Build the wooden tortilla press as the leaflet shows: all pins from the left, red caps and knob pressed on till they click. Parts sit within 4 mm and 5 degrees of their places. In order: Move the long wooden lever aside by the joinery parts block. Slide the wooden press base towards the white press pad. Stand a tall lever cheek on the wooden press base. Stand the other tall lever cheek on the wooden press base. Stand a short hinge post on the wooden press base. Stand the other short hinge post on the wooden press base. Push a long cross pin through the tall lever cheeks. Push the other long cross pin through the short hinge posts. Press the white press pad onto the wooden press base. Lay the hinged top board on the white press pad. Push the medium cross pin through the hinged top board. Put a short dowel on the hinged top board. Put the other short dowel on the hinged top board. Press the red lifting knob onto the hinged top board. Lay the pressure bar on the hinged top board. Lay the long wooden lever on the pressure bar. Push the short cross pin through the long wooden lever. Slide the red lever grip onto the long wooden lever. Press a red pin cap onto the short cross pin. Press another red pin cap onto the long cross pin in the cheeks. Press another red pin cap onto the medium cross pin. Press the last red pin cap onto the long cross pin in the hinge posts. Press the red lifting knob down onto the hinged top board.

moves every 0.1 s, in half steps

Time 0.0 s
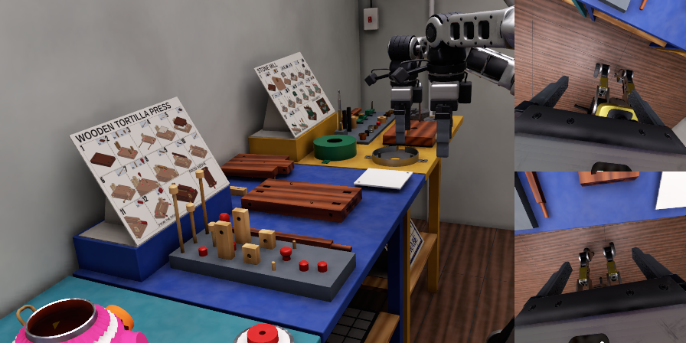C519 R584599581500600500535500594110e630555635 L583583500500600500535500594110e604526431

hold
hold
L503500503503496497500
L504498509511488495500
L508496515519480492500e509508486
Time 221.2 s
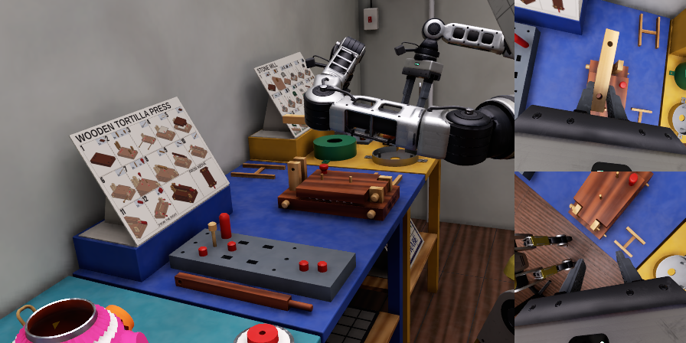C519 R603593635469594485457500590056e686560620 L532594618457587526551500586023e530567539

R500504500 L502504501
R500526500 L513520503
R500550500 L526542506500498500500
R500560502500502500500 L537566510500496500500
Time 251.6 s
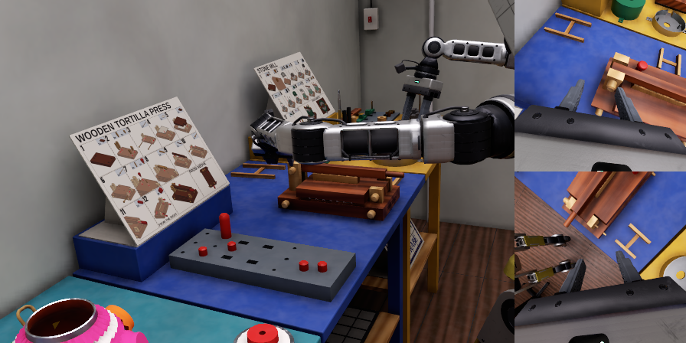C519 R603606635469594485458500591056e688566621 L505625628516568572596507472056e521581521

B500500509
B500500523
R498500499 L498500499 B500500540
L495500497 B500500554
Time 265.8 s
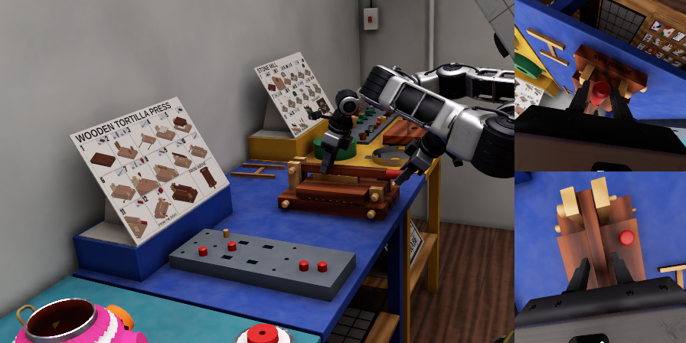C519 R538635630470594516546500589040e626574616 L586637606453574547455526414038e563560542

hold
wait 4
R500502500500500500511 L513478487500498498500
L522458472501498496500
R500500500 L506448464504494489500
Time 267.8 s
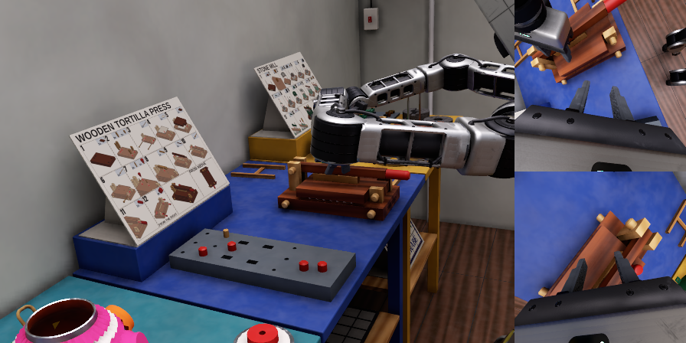C519 R534628615458589519458462582051e627568617 L540612573514586549545539419038e529567474

R486512460538432495500 L410474451492474448500e501514471
R487512462537432493500 L412472451490476449500e501504487
R485512462539432493500 L415472454489476451500
R485514460542434494500e486490483 L432478463489482462500
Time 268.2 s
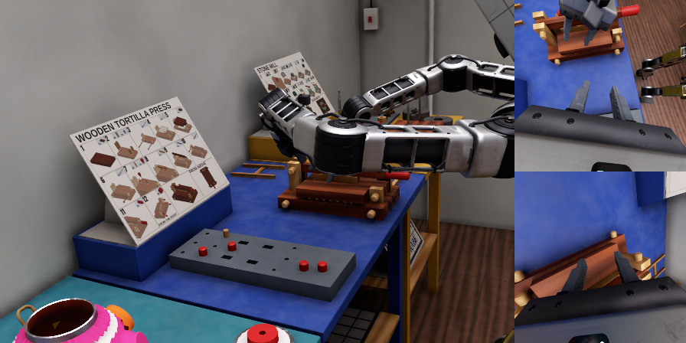C519 R531631606451585521424447538051e625568615 L520606562536580548569512428038e529569470

R486514460542434494500 L453486476492488473500
R487510462544436494500 L479492489495494487500
R487512462546436493500
R485512460546438493500 L500500500
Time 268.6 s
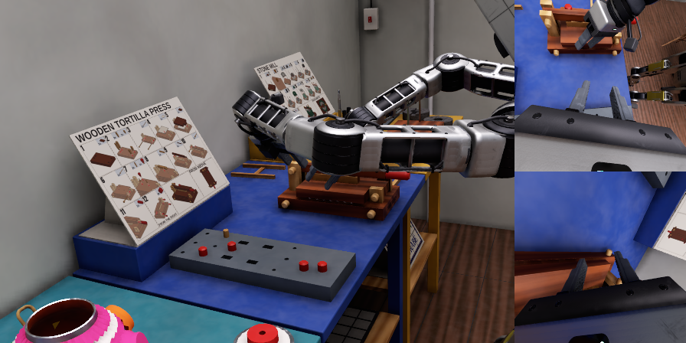C519 R528634598444580522417448480051e622567611 L514604559544576547574500432038e529569472

R485512462547438491500 L500500500500500500500
R485510460547438491500e481484470
R486512460550440492500
R486512460552442492500
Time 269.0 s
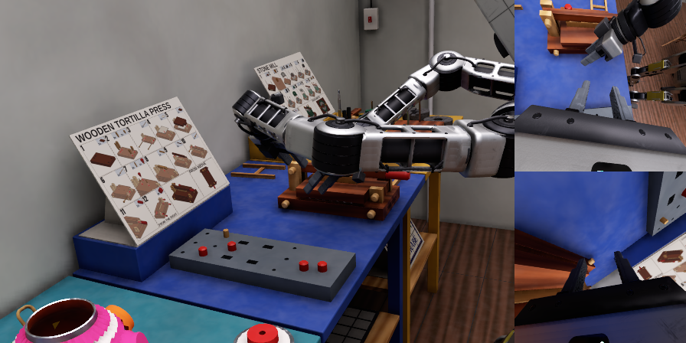C519 R525636589439575524436470429051e617564605 L514604559544576547574500432038e529569472

R487512462550444492500e481500472
R489508472540456495500e486510483
R493506481528470496500e492512492
R497504488514486497500e494506493
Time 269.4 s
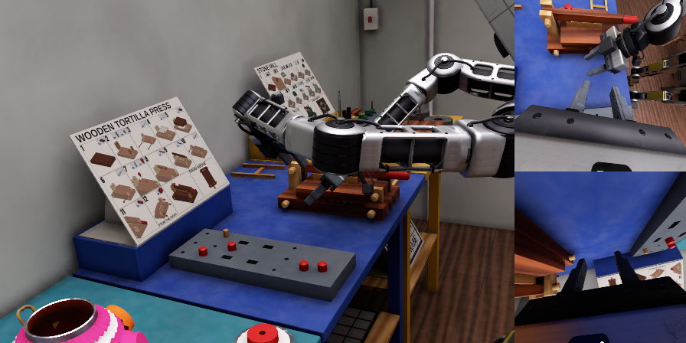C519 R522638583434571525463498407051e614565600 L514604559544576547574500432038e529569472

R499500496506496499500
hold
hold
B500500501
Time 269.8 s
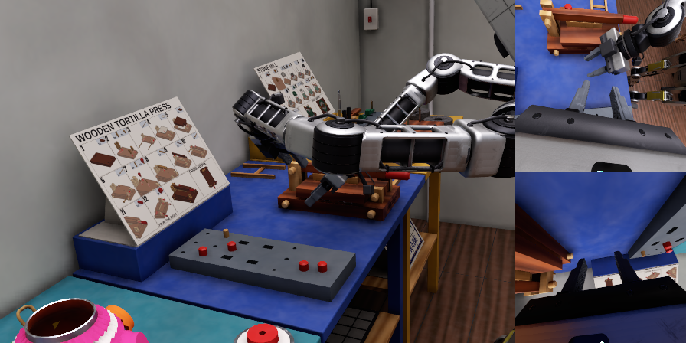C519 R522638582434571525465501406051e614565600 L514604559544576547574500432038e529569472

B500500510
B500500527
R498500499 L497500497 B500500545
R497500497 B500500556
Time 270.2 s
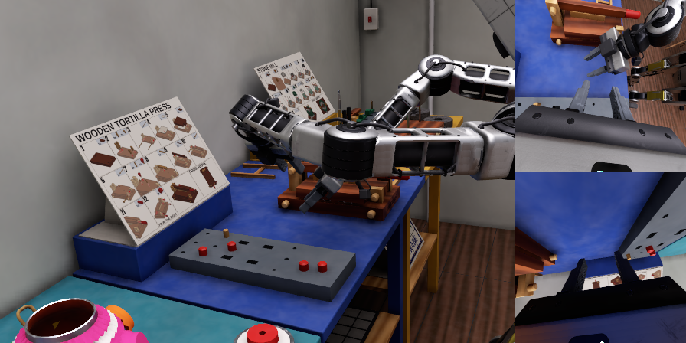C519 R516638570432571519474500404051e608565597 L510604545539576551580500440038e532569463

R499500496 B500500559
B500500554
B500500541
R500500502 B500500523
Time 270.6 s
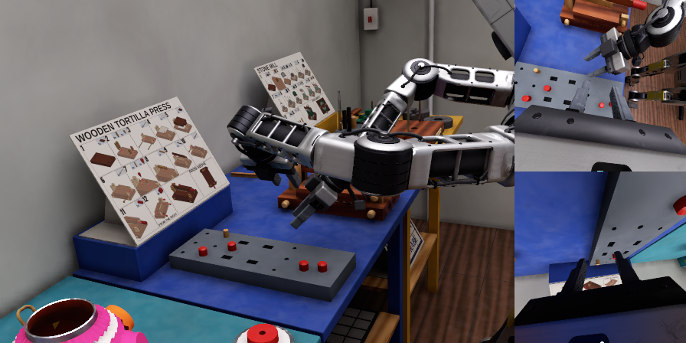C519 R509638550430571509488500401051e595565589 L507604525531576557588500452038e541569445

B504500507
R501500504 L501500504 B515500499
R499502504 L499502504 B530500499
B545500500
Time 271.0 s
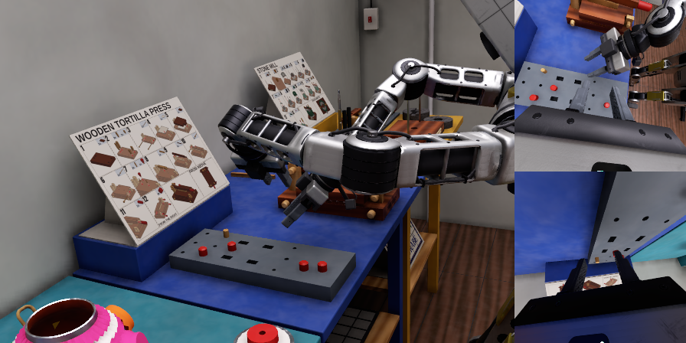C519 R502638554430571509488500401051e589565592 L500604529531576557588500452038e537569447

B554500500
B556500500
B552500500
B543500500
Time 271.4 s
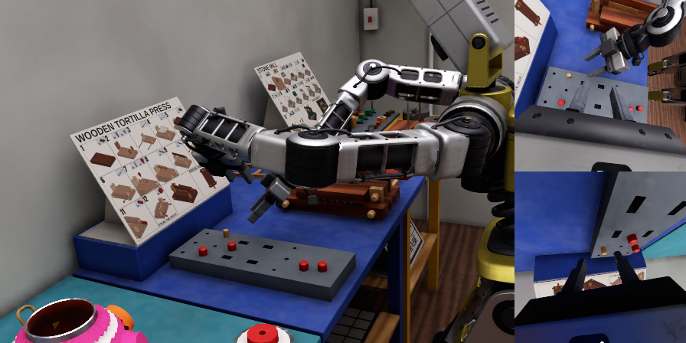C519 R481639565430571509488500401051e568565603 L479605540531576556588500452038e516569458

B530500500
B514500500
B502500509
B497500525
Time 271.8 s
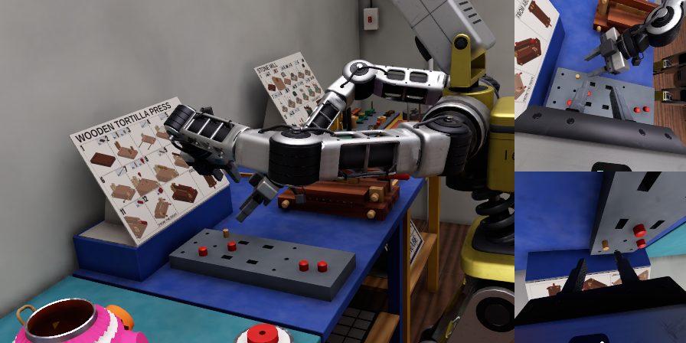C519 R476639567430571508489500401051e560565606 L474605542531577556588499452038e509569462

R501498496 L501500496 B498500541
B500500547
B501500542
B501500526
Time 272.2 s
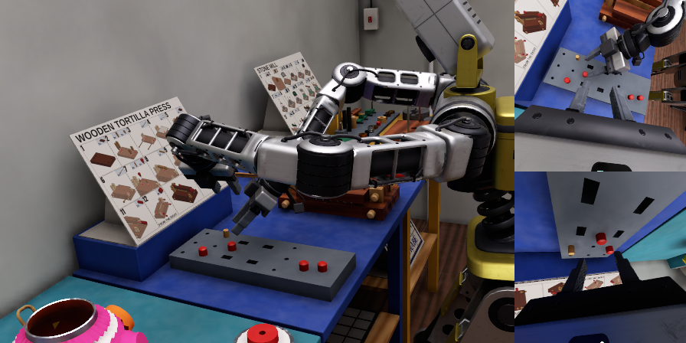C519 R473638548429571499501500400051e552565598 L474605523523576560593500464038e520570448

hold
R499500504 L499500504
hold
R500500500
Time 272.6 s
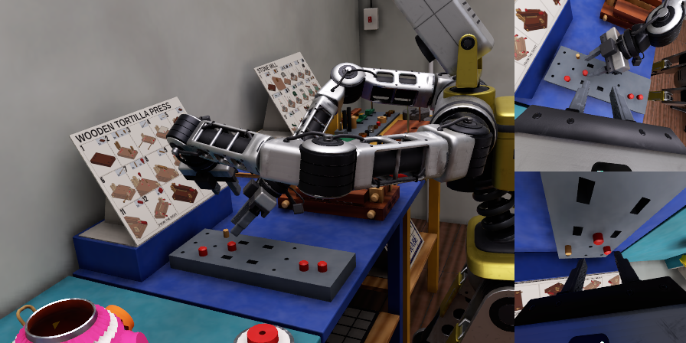C519 R473638547429571498503500400051e551565598 L474604522523576560594500465038e521570447

hold
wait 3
R502500500
hold
hold
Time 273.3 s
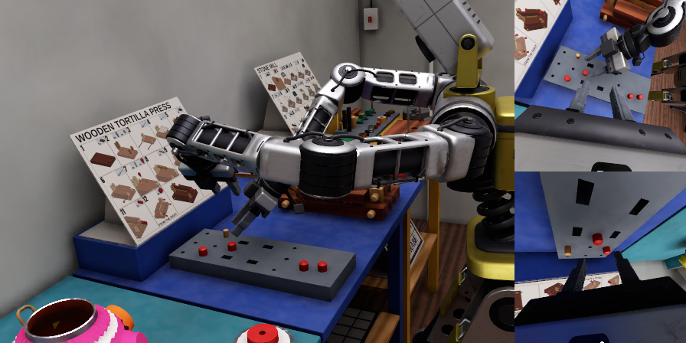C519 R473638547429571498503500400051e551565598 L474604522523576560594500465038e521570447

hold
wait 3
R496516499498500500500e497524507
R489534498e495544505
R485544499e495546497
